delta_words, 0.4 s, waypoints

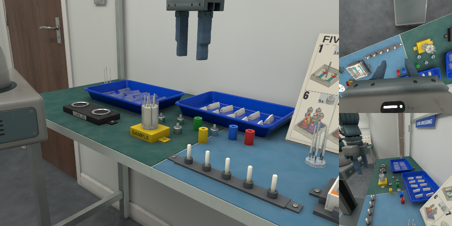R 43 65 568, 0 100 0, -56 0 83, 52. Base. Camera 304, 1 31 95, 100 -2 0

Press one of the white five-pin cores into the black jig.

R right 148 down 14 away 4 ccw 2
